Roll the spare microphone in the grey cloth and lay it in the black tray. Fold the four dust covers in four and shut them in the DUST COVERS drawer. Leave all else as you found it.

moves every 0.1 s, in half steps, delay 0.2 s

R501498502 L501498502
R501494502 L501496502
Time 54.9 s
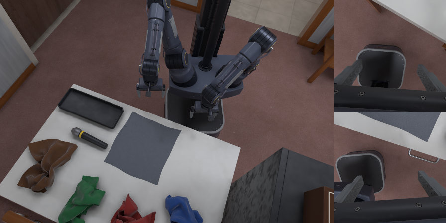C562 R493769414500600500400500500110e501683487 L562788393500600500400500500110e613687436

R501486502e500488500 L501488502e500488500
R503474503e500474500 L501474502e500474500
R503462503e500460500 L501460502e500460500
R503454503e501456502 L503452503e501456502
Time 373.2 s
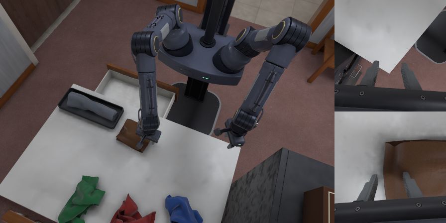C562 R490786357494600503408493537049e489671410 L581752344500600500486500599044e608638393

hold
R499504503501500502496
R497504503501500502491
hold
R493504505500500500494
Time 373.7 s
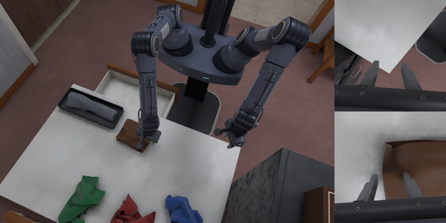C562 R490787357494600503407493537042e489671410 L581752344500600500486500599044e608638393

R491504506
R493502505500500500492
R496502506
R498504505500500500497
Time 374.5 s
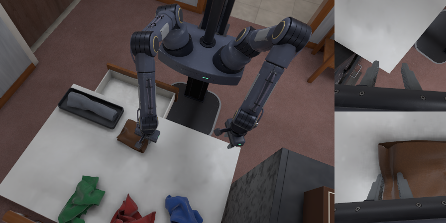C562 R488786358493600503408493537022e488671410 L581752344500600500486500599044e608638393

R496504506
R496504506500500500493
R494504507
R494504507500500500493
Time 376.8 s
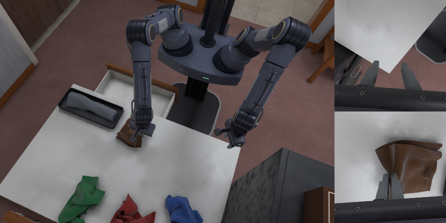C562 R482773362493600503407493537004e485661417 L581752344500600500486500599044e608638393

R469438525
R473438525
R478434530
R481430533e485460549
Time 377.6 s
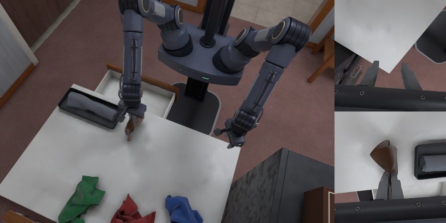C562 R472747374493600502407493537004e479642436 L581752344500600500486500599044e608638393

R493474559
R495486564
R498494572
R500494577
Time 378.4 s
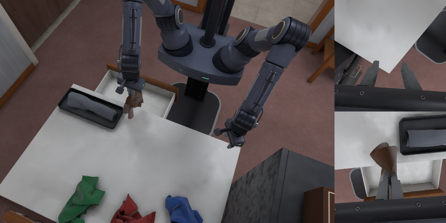C562 R471740401493600502407493537004e479630459 L581752344500600500486500599044e608638393

R482504576
R472510577
R465518580
R457526581
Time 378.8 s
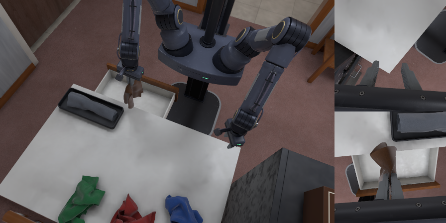C562 R467741416493600502407493537004e479627470 L581752344500600500486500599044e608638393

R451532577
R449536572
R449538563
R450536552
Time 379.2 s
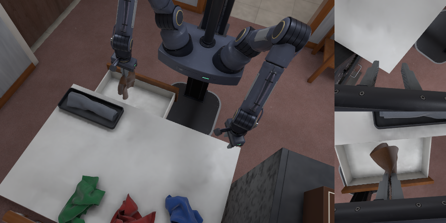C562 R458747432494600502407493537004e477627476 L581752344500600500486500599044e608638393

R453536538
R453534529
R455534526
R456534524
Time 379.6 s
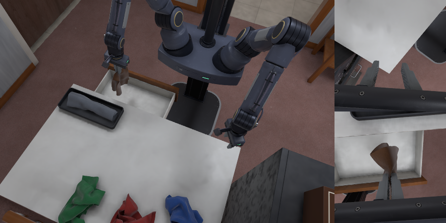C562 R448755440494600503407493537004e472630474 L581752344500600500486500599044e608638393

R460536524
R461536522
R462538519
R464538518
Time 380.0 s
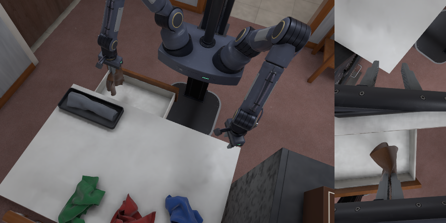C562 R439763445494600503407493537004e466634471 L581752344500600500486500599044e608638393

R468540517
R471536514
R482524509
hold
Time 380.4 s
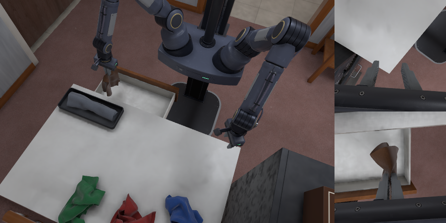C562 R432771448494600503407493537004e458641468 L581752344500600500486500599044e608638393

hold
hold
hold
hold
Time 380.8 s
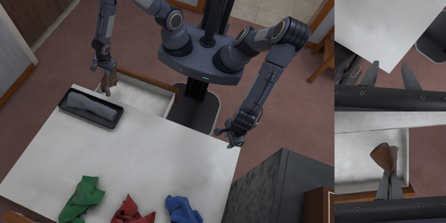C562 R431772448493600503407493537004e457642468 L581752344500600500486500599044e608638393

hold
R502498499
hold
hold
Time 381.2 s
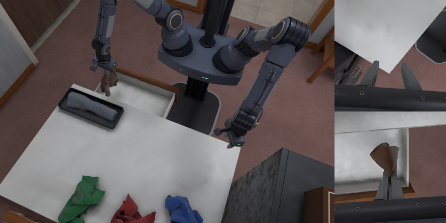C562 R431772448493600503407493537004e458641468 L581752344500600500486500599044e608638393

hold
hold
hold
hold
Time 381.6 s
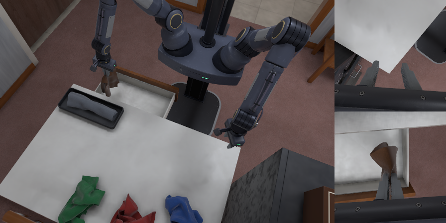C562 R431772448493600503407493537004e458641468 L581752344500600500486500599044e608638393

hold
hold
hold
hold
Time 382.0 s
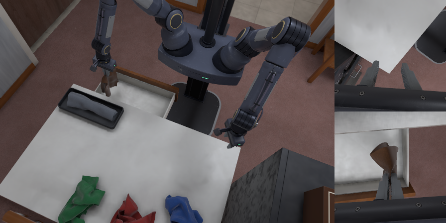C562 R431772448493600503407493537004e458641468 L581752344500600500486500599044e608638393

hold
hold
hold
R486508508
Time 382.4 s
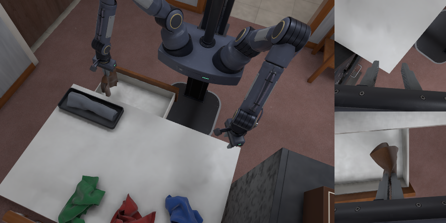C562 R431772448493600503407493537004e458641468 L581752344500600500486500599044e608638393

R473518513
R467524515
R475524512
R482524509
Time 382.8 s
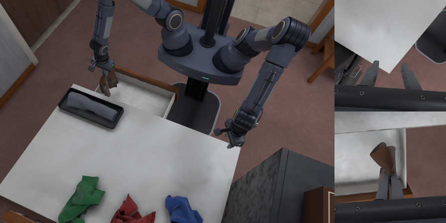C562 R427775450493600503407493537004e454645469 L581752344500600500486500599044e608638393

R490526506
R497528503
R501528502501500502500
R504528500501500504500
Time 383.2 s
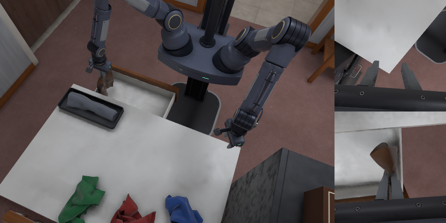C562 R424781451493600503407493537004e450649467 L581752344500600500486500599044e608638393

R508526499
R512524497501500504500
R516520496501500504500
R519516495502500506500
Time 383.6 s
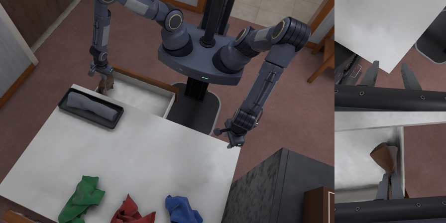C562 R425787451491600504408491537004e449653462 L581752344500600500486500599044e608638393

R523514493502500506500
R527516492502500506500
R526518490502500506500
R529522491502500506500
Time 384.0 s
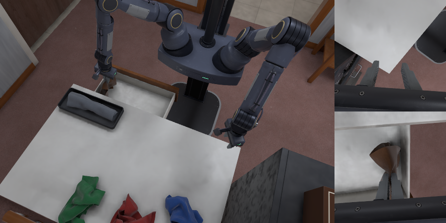C562 R429790449488599505408487537004e451656452 L581752344500600500486500599044e608638393

R531522490503500507500
R531524490504500509500
R532528488504500509500
R532528488504500509500
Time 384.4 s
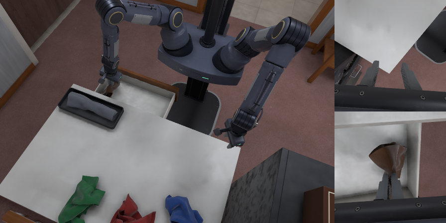C562 R435795447483598507409482537004e458661437 L581752344500600500486500599044e608638393

R532528489504500509500
R531526490504500509500
R529526491504500509500
R527526492503500507500
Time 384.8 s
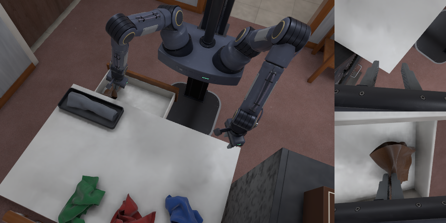C562 R441802444477597510410475536004e469670421 L581752344500600500486500599044e608638393

R527528492503500507500
R525526492503500507500
R525526492503500507500
R524526490500500506500
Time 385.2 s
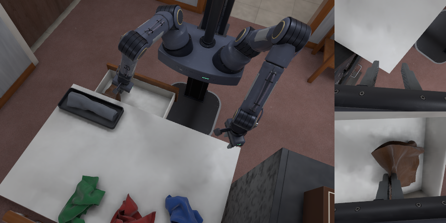C562 R446807442472595512412469535004e480679411 L581752344500600500486500599044e608638393

R524526490502500506500
R525524492503500507500
R525522492503500507500
R525522492503500507500
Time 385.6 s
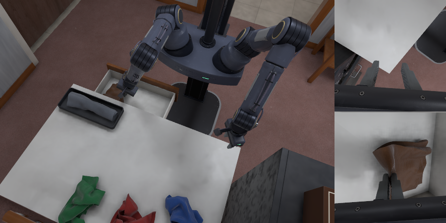C562 R451813440467594513413465535004e491687405 L581752344500600500486500599044e608638393

R522522491503500507500
R523522493503500507500
R519520495503500507500
R512512497
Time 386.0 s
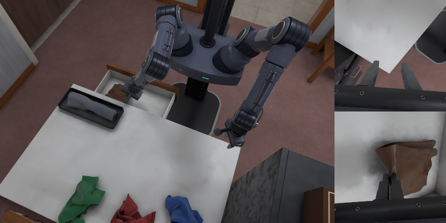C562 R456817438462591515415459534004e503695401 L581752344500600500486500599044e608638393

hold
hold
hold
hold
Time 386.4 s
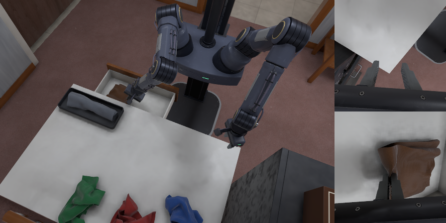C562 R457819438461591516416458534004e508698401 L581752344500600500486500599044e608638393

R508506499
R514512497500500500522
hold
R504504499
hold
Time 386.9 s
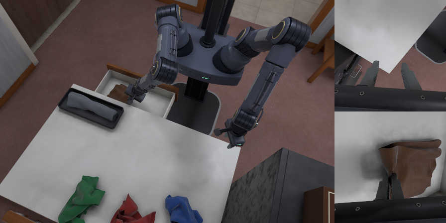C562 R459820437461590516416457534004e510699400 L581752344500600500486500599044e608638393

hold
hold
R503502501
R506500500
R514498497
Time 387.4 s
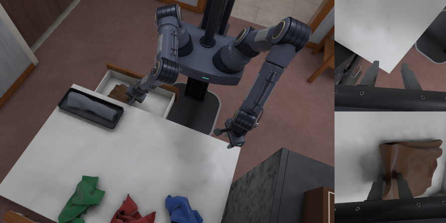C562 R459820437461590516416457534025e510699400 L581752344500600500486500599044e608638393

R521494494
R523488493500500500504
R523480493
R522474491500500500507
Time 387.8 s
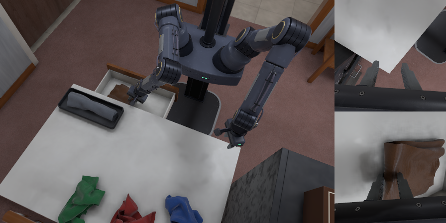C562 R463819436461590516416457534026e514698400 L581752344500600500486500599044e608638393

R520468492
R517460495499500498504
R512452497496500489500
R506444498490500480503
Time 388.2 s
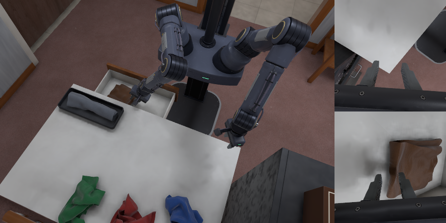C562 R467813434461591516416458534037e518691401 L581752344500600500486500599044e608638393

R503434501488500475500
R503426501490500474504
R503420501490500474500
R502418499490500474500
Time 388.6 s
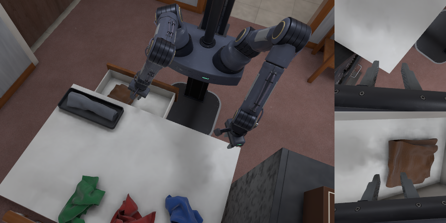C562 R468800433476596510411474536044e498669409 L581752344500600500486500599044e608638393

R501416497490500474500
R500416496490500476504
R499414492490500476500
R496410489490500476500
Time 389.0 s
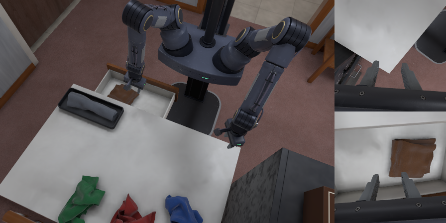C562 R468783433493600503407493537048e479647432 L581752344500600500486500599044e608638393

R492406486490500476500
R492412486491500478500
R494444490494500485500
R498476494497500493500
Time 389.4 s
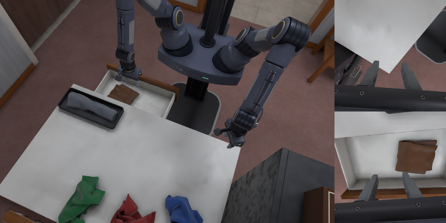C562 R467765430509599496408510537048e470634461 L581752345500600500486500599044e608638393

hold
hold
hold
hold
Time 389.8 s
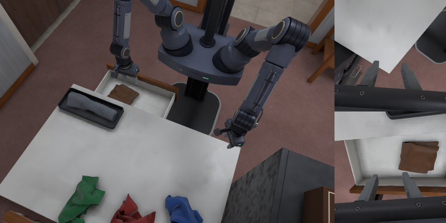C562 R467762429513599495408514537048e470633465 L581752344500600500486500599044e608638393

R501502502
hold
hold
hold
R492514512501488502504
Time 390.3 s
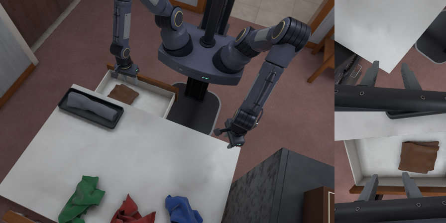C562 R466762429513599495408514537048e470633464 L581752344500600500486500599044e608638393

R482530520500474504507
R475538525500468506500
R473538525501468508510
R473538525501468508500
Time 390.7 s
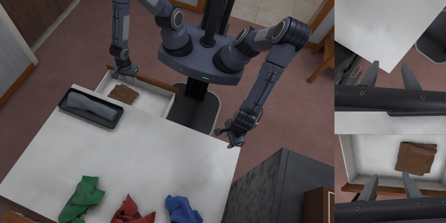C562 R463767432511599497403511523053e466636462 L581752344500600500486500599044e608638393

R475538523500468506500
R475538523498466507500
R475540523498466507505
R474540521500468506500
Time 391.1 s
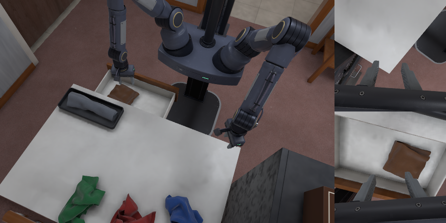C562 R458775437507600499400507500058e461642459 L581752344500600500486500599044e608638393

R474540521501468508503
R474540521501468508500
R473540519500468506503
R474542517500468504500
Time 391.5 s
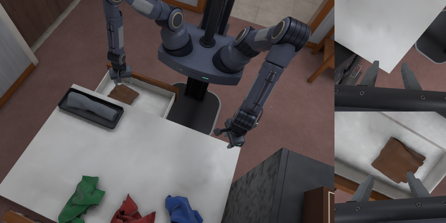C562 R452784441502600500403502477066e456648454 L581752344500600500486500599044e608638393

R475542518499468503500
R475542518501468502500
R475542518500468500505
R476544516500468500500
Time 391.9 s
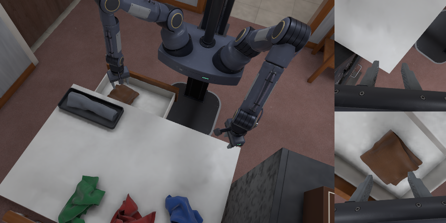C562 R447793444500600500410500456069e450657453 L581752344500600500486500599044e608638393

R476544516498468501500
R476546516498468501503
R474546517500468500505
R475546514500468500500
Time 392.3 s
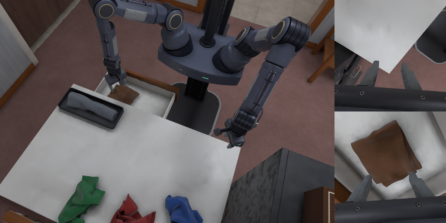C562 R442803447500600500423500436077e444666454 L581752344500600500486500599044e608638393

R477542513501470502500
R486526508499480503500
R495508504
R501498502500500500500
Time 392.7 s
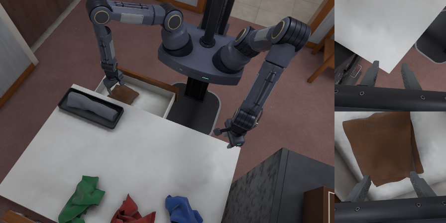C562 R437811450500600500437500422079e439674456 L581752344500600500486500599044e608638393

hold
hold
hold
hold
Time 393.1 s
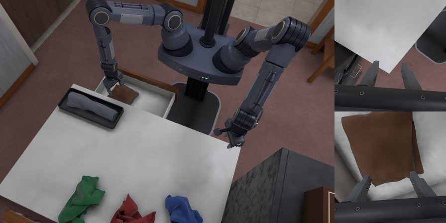C562 R437811450500600500437500422079e439674457 L581752344500600500486500599044e608638393

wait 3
R503516501
R503534503
R501540504
R501534502
R501526502
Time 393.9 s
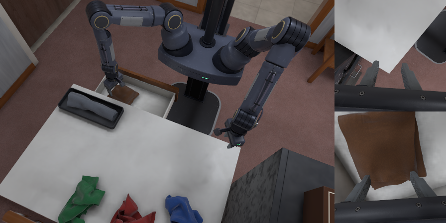C562 R437817450500600500437500422079e438680454 L581752344500600500486500599044e608638393

R502520499
R501514502
R501508502
R501504502
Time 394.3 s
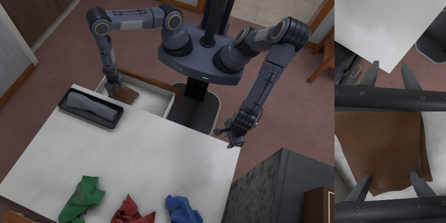C562 R437821450500600500437500422079e438684452 L581752344500600500486500599044e608638393

hold
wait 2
R498500501500496500500
R495500498500494500500
R492502497500492500500
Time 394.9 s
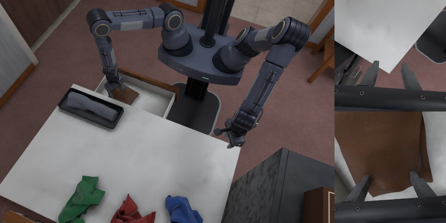C562 R437822450500600500438500422079e438685452 L581752344500600500486500599044e608638393

R494502496500492500500
R494500496498492501500
R492500497498492501500
R492502497500490500500
